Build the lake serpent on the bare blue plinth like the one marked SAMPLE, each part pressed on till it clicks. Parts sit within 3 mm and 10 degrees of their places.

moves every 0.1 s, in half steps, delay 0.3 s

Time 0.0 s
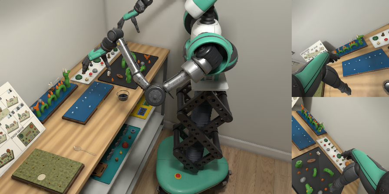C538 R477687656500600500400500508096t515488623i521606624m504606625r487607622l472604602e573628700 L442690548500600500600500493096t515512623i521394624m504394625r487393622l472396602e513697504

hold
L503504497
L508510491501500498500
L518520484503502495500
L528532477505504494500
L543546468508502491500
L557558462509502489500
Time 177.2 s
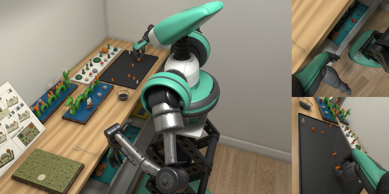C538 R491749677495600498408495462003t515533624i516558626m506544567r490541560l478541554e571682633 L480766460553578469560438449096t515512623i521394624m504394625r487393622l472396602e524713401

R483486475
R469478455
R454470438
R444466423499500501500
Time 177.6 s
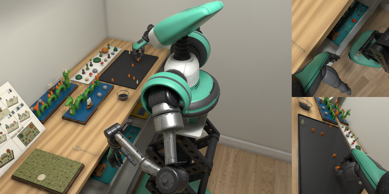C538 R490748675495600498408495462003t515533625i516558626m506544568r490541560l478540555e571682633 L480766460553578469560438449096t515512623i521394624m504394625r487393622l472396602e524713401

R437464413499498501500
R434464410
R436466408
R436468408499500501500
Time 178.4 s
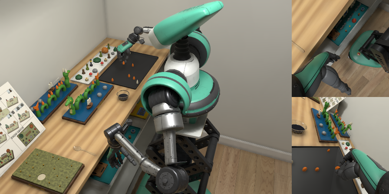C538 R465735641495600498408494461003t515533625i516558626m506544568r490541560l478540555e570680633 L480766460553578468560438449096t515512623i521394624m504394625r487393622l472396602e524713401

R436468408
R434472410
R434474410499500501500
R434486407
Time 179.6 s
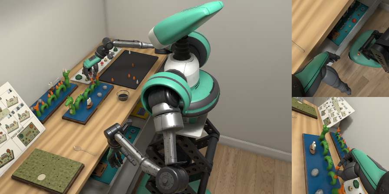C538 R423729582493600497409492459003t515533625i516558626m506544568r490541560l478540555e528697622 L480766460553578469560438449096t515512623i521394624m504394625r487393622l472396602e524713401

Rm500501498
Rt501508498r500500499l501501499
R500500500t501506498i501494498
Rt501506499i501495499m500499501r500500501l501500501
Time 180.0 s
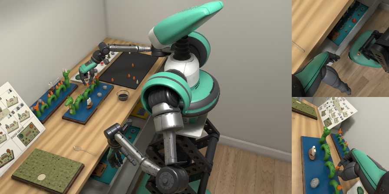C538 R419731577492600496409491459002t515534624i516557626m506544566r490542558l478541553e523699618 L480766460553578469560438449096t515512623i521394624m504394625r487393622l472396602e524713401

R499502499501500496500m500499502l500499502
R499504499506500491500i501495498r500499502
R499508499507500490500
R497512497507500490500
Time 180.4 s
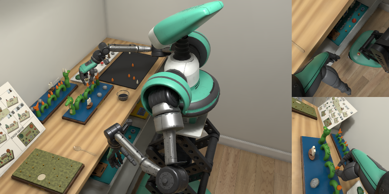C538 R419731577492600496409491459003t516533625i516558626m506544566r490542559l479541553e523699618 L480766460554578469560438449096t515512623i521394624m504394625r487393622l472396602e524713401

R499516499504500493500
R499514501
R501516501
R500516500
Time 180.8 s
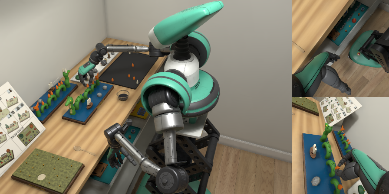C538 R419734577499600501409500459003t516533625i516557626m506544567r490541560l478540554e519698616 L480766460553578469560438449096t515512623i521394624m504394625r487393622l472396602e524713401

R500512500
R500510500
R500510500t501507498m500500501
R500510500t501508498i501494499
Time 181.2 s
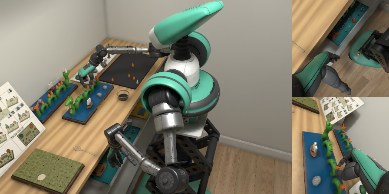C538 R419736577500600501409500459003t516533625i516557625m506544567r490541560l478540554e519699615 L480766460553578469560439449096t515512623i521394624m504394625r487393622l472396602e524713401

Rt501509497i501493498m500500499r500501499
Rm500500498r500501498l500501499
R500500500i501492497m500500498
R500492500m500500498l500501498
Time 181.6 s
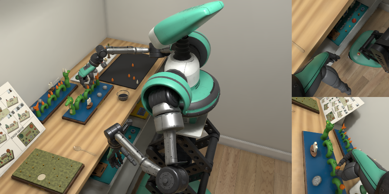C538 R419737577499600501409500459003t516533625i516557626m507544568r490541560l478540554e519699615 L480766460553578469560439449096t515512623i521394624m504394625r487393622l472396602e524712401

R500490500r500500499
R499490499500500500500
hold
hold
hold
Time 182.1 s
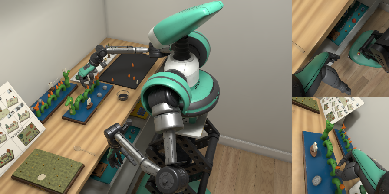C538 R419737577500600501409501459003t516533624i516557626m507544565r490542558l478541552e519699615 L480766460554578469560438449096t515512623i521394624m504394625r487393622l472396602e524713401

Rt501506499i500497499
Rt501504499i500498499m500500501l501500501
R501502499t500501500i500499500m500500501l500500501
R501504499t500499500i500501500m500500499l499500500
R500504500t500499500m500500499l500500499
R500504500t500498500i500502500
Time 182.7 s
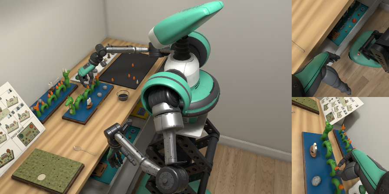C538 R419735577500600501409500459001t515534624i516556625m507544565r490542558l478541553e519699615 L480766460553578469560438449096t515512623i521394624m504394625r487393622l472396602e524712401

Rt501497500i500502500
Rt501497500i500503500
Rt501497500i500503500
R500498500t500499500i499503500m500500501r500500501l500500501
R500488500t499501500i499503500m500499505r500500502
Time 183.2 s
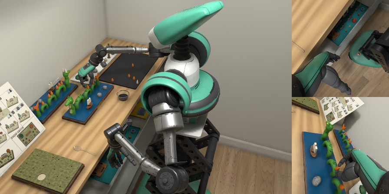C538 R419736577500600501409500459006t515531625i516558625m507544565r490542558l478541552e519699615 L480766460554578469560438449096t515512623i521394624m504394625r487393622l472396602e524713401

R503476503m500500504r500497504l501497503
R507462510m500500503r500497504l501499503
R517454523500504500500i500501500m500500502r500498503l500499502
R533456544499510501500r500500502l500500502
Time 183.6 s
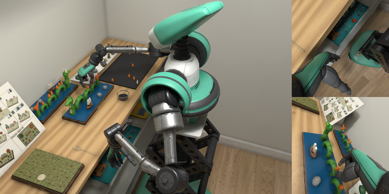C538 R419735577500600501409500459008t515530625i515562625m507543568r490542559l478541553e519699615 L480766460554578469560438449096t515512623i521394624m504394625r487393622l472396602e524713401

R548466568499514501500t500496500i500504500m499500502r500500502
R563482587497516503500m499500502l500500502e581482549
R570498597497518503500m500500502r500500502e596480547
R571518596497518503500m500500502r500501501l500500502e599482539
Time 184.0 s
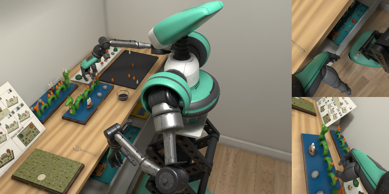C538 R424726584499600501407499464008t515530625i515564625m507543570r490539563l478539556e523696619 L480766460554578469560438449096t515512623i521394624m504394625r487393622l472396602e524713401

R567536589497518503500m500500502r500501501
R558558580499516501500m500500502r500501501l501500502
R548574568500512503500
R537580551500510503500
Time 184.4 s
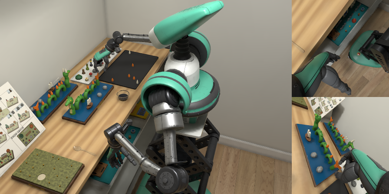C538 R439727605496600499403496477014t515527624i515567625m506543573r490540565l478539558e543692629 L480766460554578469560438449096t515512623i521394624m504394625r487393622l472396602e524712401

R526572534500508500500
R514550520
R507530510
R503512503
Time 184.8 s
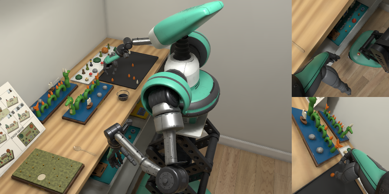C538 R449743618494600499401494486014t515526624i515567625m506543574r490540566l479539560e558690632 L480766460553578469560439449096t515512623i521394624m504394625r487393622l472396602e524713401

hold
R500500500
hold
R500502500
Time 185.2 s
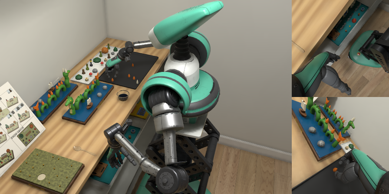C538 R450748620494600499401494487014t515526624i515567625m506543574r490540566l479539560e560691631 L480766460553578469560438449096t515512623i521394624m504394625r487393622l472396602e524713401

R500506500
R501512501
R501520501
R500524500
R500518500
R500510500
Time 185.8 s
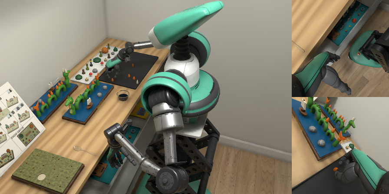C538 R450750620495600499401494487014t515526624i515567625m506543574r490540566l479539560e560692631 L480766460553578469560438449096t515512623i521394624m504394625r487393622l472396602e524713401

hold
hold
Rt500504500i499497500
Rt500505500i500496500
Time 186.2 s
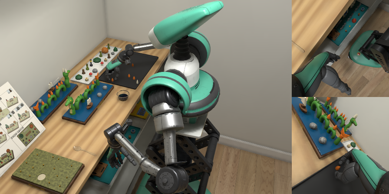C538 R450754620494600499401494487014t515526624i515567625m506543574r490540566l479539560e560693631 L480766460553578469560439449096t515512623i521394624m504394625r487393622l472396602e524713401

Ri500496500
Rt500505500i500495500
Rt500505500i500496500
Rt500505500i500495500
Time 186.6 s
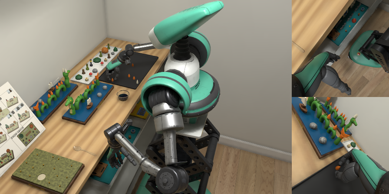C538 R450754620495600499401495487010t515529625i515565625m506543574r490540566l479539560e560693631 L480766460553578469560439449096t515512623i521394624m504394625r487393622l472396602e524713401

Rt500506499i500495500
Rt500506499i500495500
Rt501505499i501497499l500500499
Rt501508497i501493497m500500497r500500497l500500497
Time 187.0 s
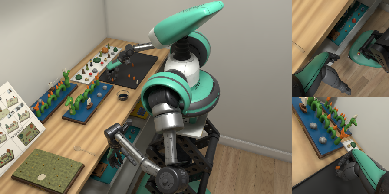C538 R450753620495600499401495487004t515533625i516560626m506543574r490540566l479539560e560693631 L480766460553578469560439449096t515512623i521394624m504394625r487393622l472396602e524713401

hold
Rt501509498i501492498m500500497r500500497l501500497
Rm500500497r500500497
R500498500m500500497l500500498
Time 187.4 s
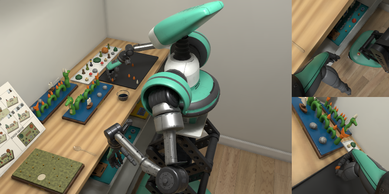C538 R450754620494600499401494487002t515534624i516559625m506544573r490540564l479539558e560693631 L480766460553578469560439449096t515512623i521394624m504394625r487393622l472396602e524713401

R500494500m500500497r500500497l500500498
R500488500t501507498i501494498m500500497l500501498
R500484500t500505498r499501499
R499482499r499502500
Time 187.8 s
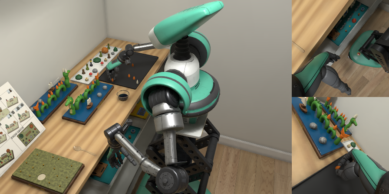C538 R450753620495600499401494487002t515535625i516559626m507544569r491540561l479540555e560693631 L480766460553578469560439449096t515512623i521394624m504394625r487393622l472396602e524713401

R499484499l500500501
R500490500t501506499m500500501
hold
hold
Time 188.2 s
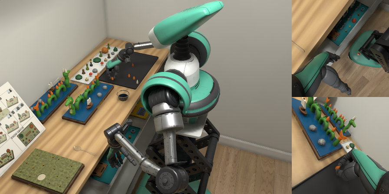C538 R450750620494600499401494487002t515534624i516558626m507544567r490541560l479541554e560692631 L480766460553578469560439449096t515512623i521394624m504394625r487393622l472396602e524713401

hold
R496488496
R490474487501500501500
R481452473
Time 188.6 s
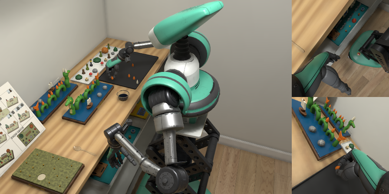C538 R450749620494600499401494487002t515535625i516559626m507544568r490542560l478540554e560692631 L480766460553578469560438449096t515512623i521394624m504394625r487393622l472396602e524713401

R474432461500500503500
R466420449499500504500
R461418439499498504500
R453430428499498504500e442506490
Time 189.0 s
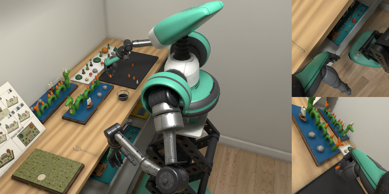C538 R447742616493600500401493487002t515535625i516559626m507544568r490542560l478540554e558692631 L480766460553578469560438449096t515512623i521394624m504394625r487393622l472396602e524713401

R447448423497498506500e433510485
R441474414497498506500
R439496408497498506500
R439510408499498507500
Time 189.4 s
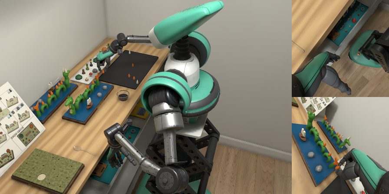C538 R438726602490599499401490486002t515535625i516559626m507544568r490542560l478540554e549693630 L480766460553578468560438449096t515512623i521394624m504394625r487393622l472396602e524712401

R443520413499500507500
R453526428499500507500
R466528446497498506500t501507498i501493498
R480524469t501508498i501492498m500500499r500500499l500500499
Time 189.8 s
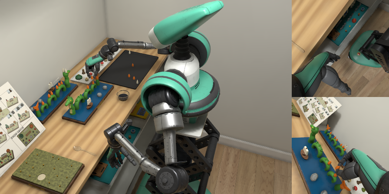C538 R424725582486599497402486485002t515535625i516559626m507544568r490542560l478540554e532698623 L480766460553578468560438449096t515512623i521394624m504394625r487393622l472396602e524712401

R491518486t501507498i501493498
Rt501505498i501494498
Rl501500501
Rm500500501r500500501
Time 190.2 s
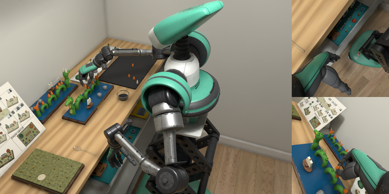C538 R417731572484599495403483484001t515535625i516559626m507544567r490542559l478541554e524703616 L480766460553578469560438449096t515512623i521394624m504394625r487393622l472396602e524712401

hold
R500502500501500501500
R501506499501500504500
R501512499503500506500
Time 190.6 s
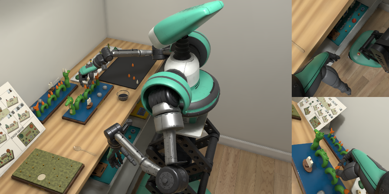C538 R417731572483598495403483484002t515534624i516558626m507544567r490542560l479540554e524703616 L480766460553578469560438449096t515512623i521394624m504394625r487393622l472396602e524712401

R503516500501500504500
R501518501500502503500
R500518500
R500518500
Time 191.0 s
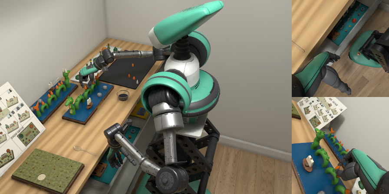C538 R417733572480598497403480484002t515534624i516558626m507544568r490542560l479540555e525704616 L480766460554578469560438449096t515512623i521394624m504394625r487393622l472396602e524712401

R500512500
R500510500
R500510500
R500510500
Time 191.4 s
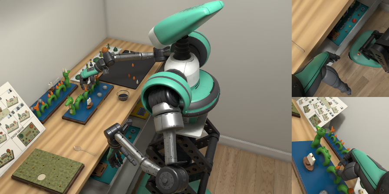C538 R417737572479598497403479485002t515534624i516559626m507544568r490542560l479540555e526706615 L480766460553578469560439449096t515512623i521394624m504394625r487393622l472396602e524712401

R500510500t500506499i501492498
R500508500t500507499m500500499r500500499l500500499
R500500500t501508498i502491497m500500498r500500498
R500494500l500501498
R500492500m500501498r500501498e497490506
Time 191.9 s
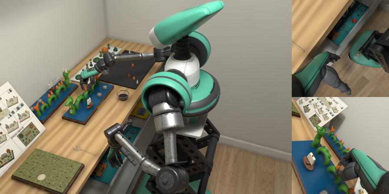C538 R417737572479598497403479485002t515535624i516559626m507544568r490542560l479540555e526706615 L480766460553578469560439449096t515512623i521394624m504394625r487393622l472396602e524712401

Rt501507499i501492498
Rt500505499i500495499m499500500r500500501l501499501
Rt500506498m500499502
R500496500r500499502
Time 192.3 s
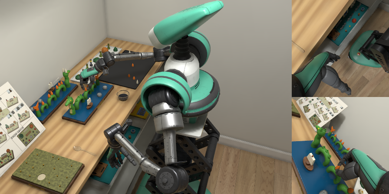C538 R417736572480598497403479485002t515535625i516558626m507544566r490542558l478541553e526705616 L480766460554578469560438449096t515512623i521394624m504394625r487393622l472396602e524712401

Rl500500501
Rt501504499i501496499
R500500500t500502500i500499500
R500502500t500499500i500501500m500500499r500500499l500500499
Rt500499500i500502500
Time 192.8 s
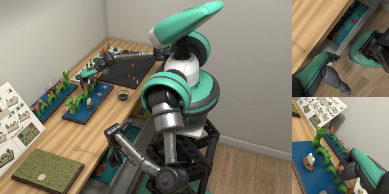C538 R417736572480598497403479485002t515534625i516558626m507544567r490541560l479540554e526705616 L480766460553578469560438449096t515512623i521394624m504394625r487393622l472396602e524712401

Rt500498500i500502500
Rt500498500i499503500
Rt500496500i499505500m500500501r500500501l501500501
Rt500498500m500501503r500499503l501499504
R500498500i500502500m499501504r500498503
R500490500m499501504r500498503l500499504
R501478501500498500500m500500502r500500502l500500502
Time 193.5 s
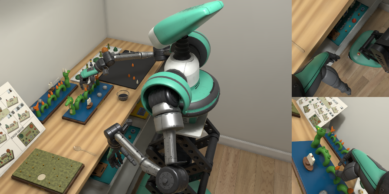C538 R417736572479598497403479485008t515530625i515562626m507544566r490541559l478540553e526705616 L480766460554578469560438449096t515512623i521394624m504394625r487393622l472396602e524712401

R507464507500496500500m500500502r500500502l500500502
R516454515501492499500m500500502r500500502
R531456531501484499500r500500502
R550470552501476496500t500499499i499501499r500501501
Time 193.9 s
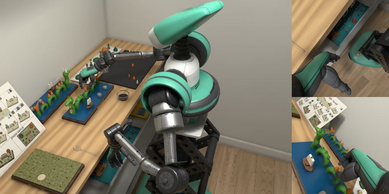C538 R417734572479598497403479484010t515529625i515564626m506545571r490539563l479539558e526704616 L480766460554578469560438449096t515512623i521394624m504394625r487393622l472396602e524712401

R568486573500466494500t500497499i499503499m500499501r500501501
R580500584500460494500i500503500
R584510589501458493500m500499501
R583516587503456494500
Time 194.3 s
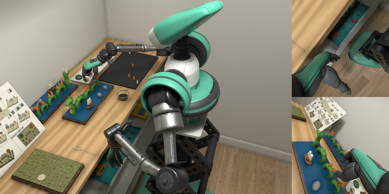C538 R424726579481598496406481473010t515529625i515564626m506545573r490540565l479539559e532699622 L480766460554578469560438449096t515512623i521394624m504394625r487393622l472396602e524712401

R581526586503456494500
R581536586503458494500
R580542584503460494500
R581546583504460493500
